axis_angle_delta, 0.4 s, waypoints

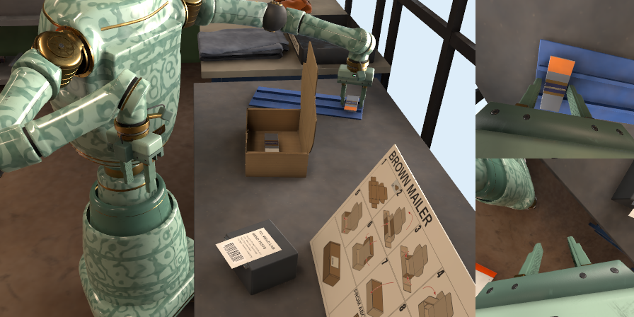R 350 -300 161, 0 -1 -100, 100 0 0, 50. L 533 557 25, 0 0 -100, -97 -24 0, 51. Base. Camera 972 -937 794, -43 72 -55, 86 51 0

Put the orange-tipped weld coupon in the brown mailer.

right position: 0.0 0.0 0.0
left position: 0.0 0.1 0.0; rotation: 0.31 -0.88 0.35 0.1; gripper: 1.1
base: 0.0 0.0 0.0
